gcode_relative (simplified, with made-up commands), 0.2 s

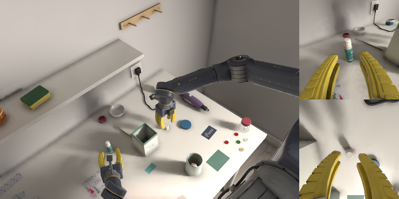R 623 0 56, 0 0 -100, 0 -100 0, 47. L 659 329 48, 88 -38 -29, -40 -92 0, 56. Camera 30 485 1068, 57 -38 -73, -61 -79 -6

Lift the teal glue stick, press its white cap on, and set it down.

T1 G91 G1 X-0.3 Y-0.1 Z-18.4 A0.0 B0.0 C0.0 S45.9
T2 G91 G1 X20.2 Y-8.9 Z-6.1 A0.0 B0.0 C0.0 S54.7
